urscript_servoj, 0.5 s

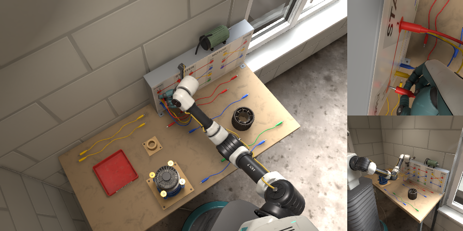R joints 44 23 81 31 -99 139, 637 -358 215, 74 50 -44, -26 -40 -88, 0, tips 17 35 106, 19 55 108, 7 45 63, -11 43 56, -22 42 51. Torso joints 422. Base. Camera 215 75 1418, 25 -30 -92, -84 -54 -5
servoj([0.7602, 0.3948, 1.4151, 0.5419, -1.7275, 2.4258])
rq_move(255)
set_thumb([0.017, 0.035, 0.106])
set_index([0.019, 0.055, 0.108])
set_middle([0.007, 0.045, 0.063])
set_ring([-0.011, 0.043, 0.056])
set_little([-0.022, 0.042, 0.051])
set_torso([0.422])
set_base([0.000, 0.000, 0.0000])

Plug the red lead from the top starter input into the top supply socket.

servoj([0.7789, 0.4032, 1.3874, 0.5464, -1.7225, 2.4122])
set_thumb([0.019, 0.046, 0.100])
set_index([0.021, 0.044, 0.101])
set_base([0.000, 0.000, -0.0002])
